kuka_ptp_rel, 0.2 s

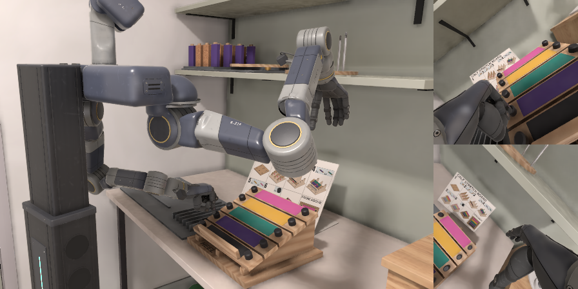R joints 82 91 -45 93 86 -98 9, 425 -425 455, 0 0 -100, 100 0 0, 96, tips 15 -12 123, 21 106 124, 4 106 125, -13 107 122, -28 104 102. L joints 39 24 -118 107 -40 -67 78, 380 -74 114, 45 -21 -87, -84 25 -49, 0, tips 21 -43 81, 18 -44 123, 6 -43 74, -10 -40 66, -23 -39 60. Torso joints 621. Base. Camera -504 -848 604, 74 64 -21, 66 -75 2

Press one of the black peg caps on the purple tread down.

R: PTP_REL {A1 0.04, A2 0.01, A3 0.05, A4 -0.07, A5 0.04, A6 -0.02, A7 -0.08}
L: PTP_REL {A1 -0.37, A2 -0.53, A3 0.09, A4 -0.12, A5 -0.43, A6 -0.29, A7 -0.08}
L: SET_index({index_x -1.0, index_y -1.3, index_z 1.1})
